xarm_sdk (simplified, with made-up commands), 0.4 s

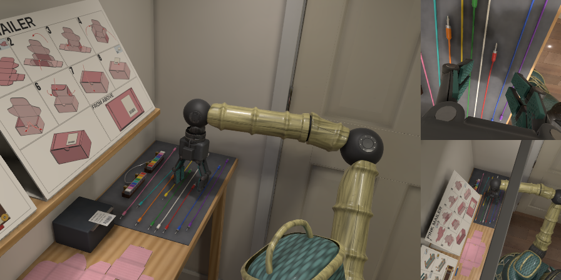R 626 -249 48, -4 12 -99, -94 -35 0, 73. Base. Camera -118 454 763, 60 -64 -48, -70 -71 6
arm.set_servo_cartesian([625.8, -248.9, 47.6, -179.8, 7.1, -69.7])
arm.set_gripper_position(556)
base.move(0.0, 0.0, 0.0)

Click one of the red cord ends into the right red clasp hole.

arm.set_servo_cartesian([626.0, -248.7, 47.3, -179.9, 7.1, -69.7])
arm.set_gripper_position(110)
